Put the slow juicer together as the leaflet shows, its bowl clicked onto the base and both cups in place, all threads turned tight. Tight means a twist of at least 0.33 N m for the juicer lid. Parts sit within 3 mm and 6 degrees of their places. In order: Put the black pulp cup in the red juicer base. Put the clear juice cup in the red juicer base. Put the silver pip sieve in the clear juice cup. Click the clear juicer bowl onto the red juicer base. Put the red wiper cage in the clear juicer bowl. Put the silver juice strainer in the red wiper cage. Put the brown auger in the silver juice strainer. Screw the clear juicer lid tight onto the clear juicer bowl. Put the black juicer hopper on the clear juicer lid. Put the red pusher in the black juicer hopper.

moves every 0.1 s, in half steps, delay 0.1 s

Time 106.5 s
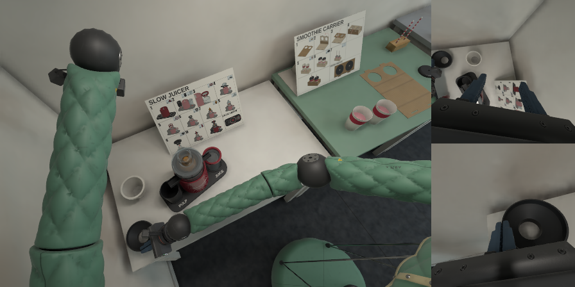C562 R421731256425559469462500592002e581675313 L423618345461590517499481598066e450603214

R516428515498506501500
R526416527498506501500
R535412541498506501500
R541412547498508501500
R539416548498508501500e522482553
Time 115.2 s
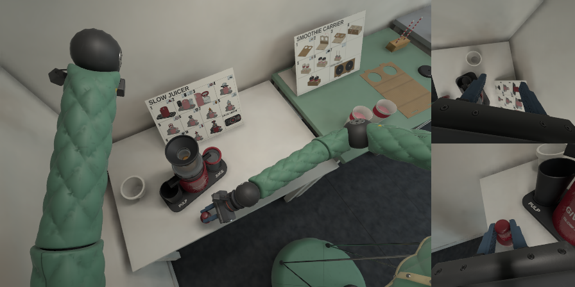C562 R481724285424560476470500595027e636686354 L423618345461590517499481598066e450603214

hold
hold
hold
hold
R503474500500504500504
R503446503500506500500
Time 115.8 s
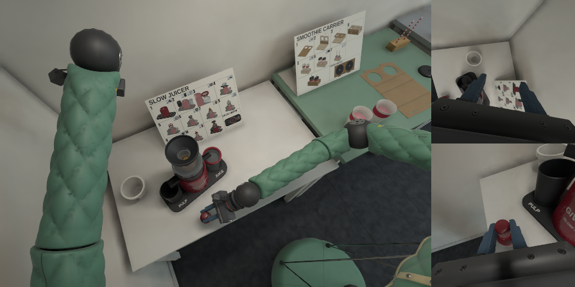C562 R480723285423559476470500595026e636687353 L423618345461590517499481598066e450603214

R500418506500506500500e481476514
R498404513500508500500e477466520
R496392520500510500500e473462521
R494390521500510500500e473462521
R493392522500510500500e472462519
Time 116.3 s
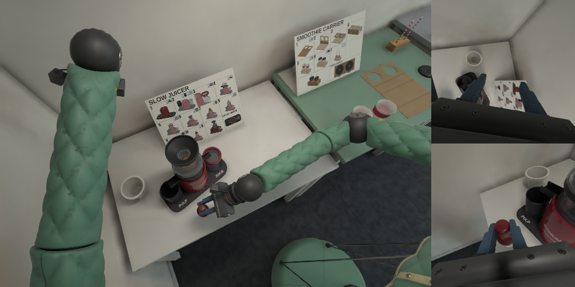C562 R479699289422560482478500598026e634681357 L423618345461590517499481598066e450603214

R494392524501510502500e470460518
R496390522501510502500e469456519
R496394522500510500500e466456516
R494394521500510500500e465454514
R494392524500512500500e465450514
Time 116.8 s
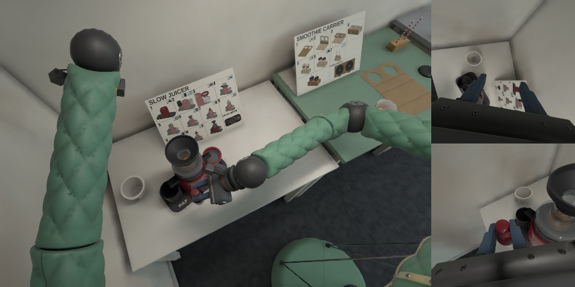C562 R477670296420560490487499599026e627670362 L423618345461590517499481598066e450603214

R496390522500512500500e465448514
R496394522501510502500e466448513
R491396532501510502500
R488404545500512500500
R483424565500512500500
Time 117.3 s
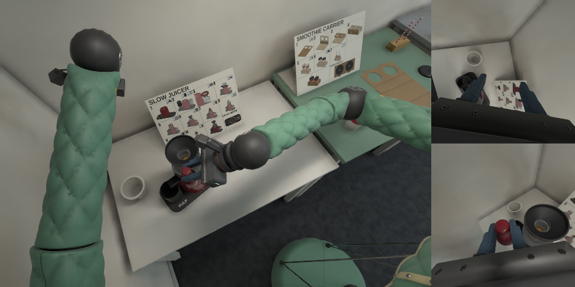C562 R474642303420560499498499600026e618656367 L423618345461590517499481598066e450603214

R475448585501512502500
R471480594500512503500
R472504593498512501500
R479534571500508500500
R487552543501504502500
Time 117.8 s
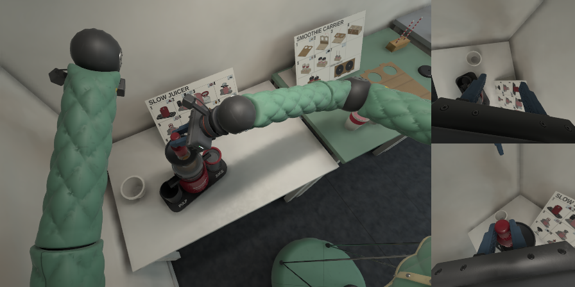C562 R466635327420560507509500600026e617648370 L423618345461590517499481598066e450603214

R497554518
R503546503e508522493
R506524498
hold
hold
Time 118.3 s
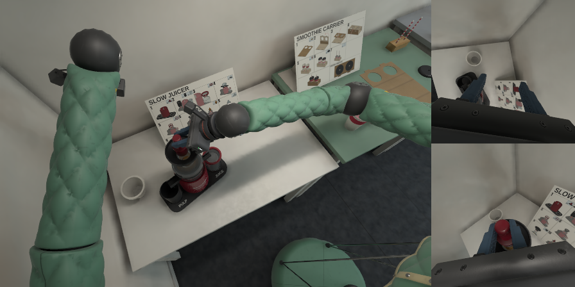C562 R465647331420559508510499600026e621653370 L423618345461590517499481598066e450603213

hold
R502510499500500497500
R502522499
R504530499499500498500
R504534499
R504536499
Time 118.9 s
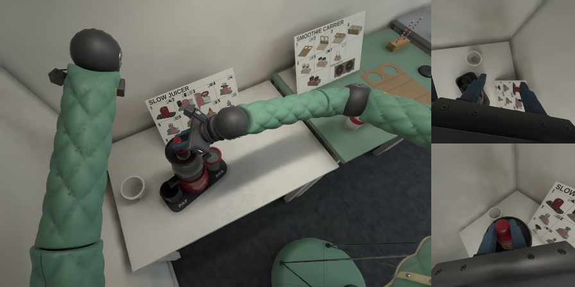C562 R465652331421560508510499600026e621655369 L423618345461590517499481598066e450603214

R504538499
R504532499
R503522500
R503510500
hold
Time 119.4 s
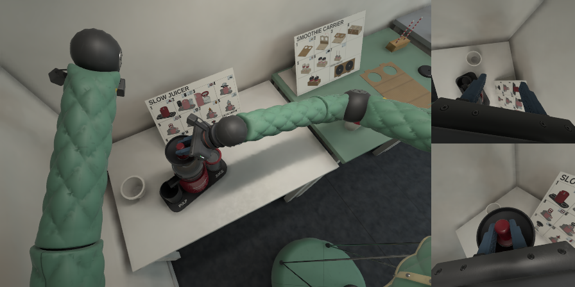C562 R465661331421561508510500600026e624661367 L423618345461590517499481598066e450603214

hold
R503500497500500497514
hold
hold
R504500499500500500500
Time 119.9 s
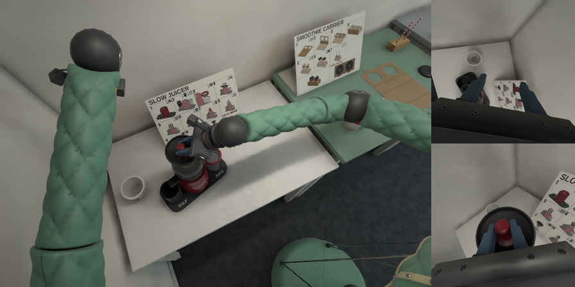C562 R465662331421560508510499599038e624661367 L423618345461590517499481598066e450603214

hold
hold
R511488498
R529478496
R546466495
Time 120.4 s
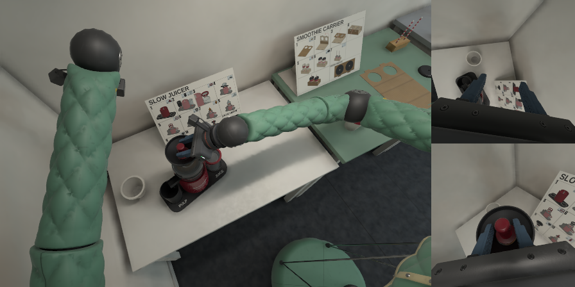C562 R467661330421560508510499599040e624661367 L423618345461590517499481598066e450603214

R559454494
R565452499500500500540
R569456506499504498540e538484525
R570468529497508497540
R570482556496514495540
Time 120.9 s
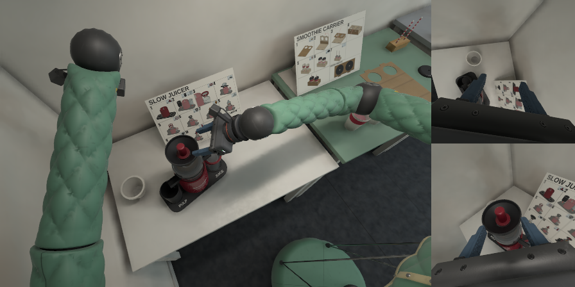C562 R483650331421561510512500599081e634658373 L423618345461590517499481598066e450603213

R568496573495518497500
R571500579495520497500
R569500580495520494500
R570500577495520494500e561492519
R569500580495520497500e563490517
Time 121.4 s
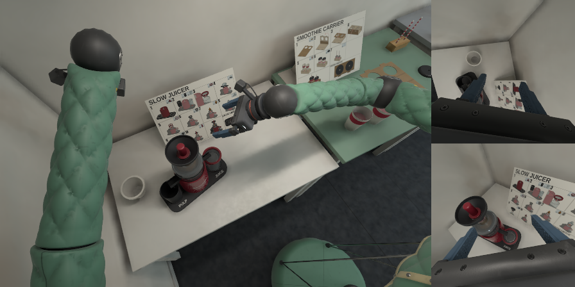C562 R502649352427565520529504595110e652657379 L423618345461590517499481598066e450603213

R570500577495520497500
R570500577495520494500
R569500580495520494500
R568500579496520495500
R567500574495520497500
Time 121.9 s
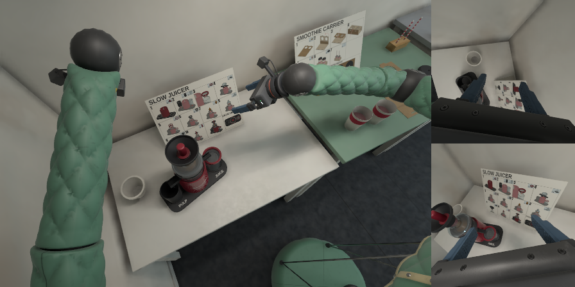C562 R521650374434569530547507588110e671655384 L423618345461590517499481598066e450603213

R559500565495516497500e545488506
R545498549497512497500
R528498529499508498500
R513498509
hold
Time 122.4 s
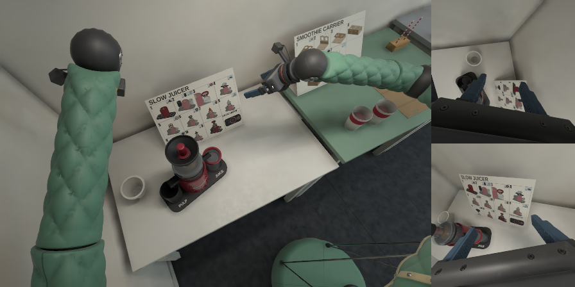C562 R532651388440572535558509581110e684652385 L423618345461590517499481598066e450603213

R502496499
hold
hold
hold
hold
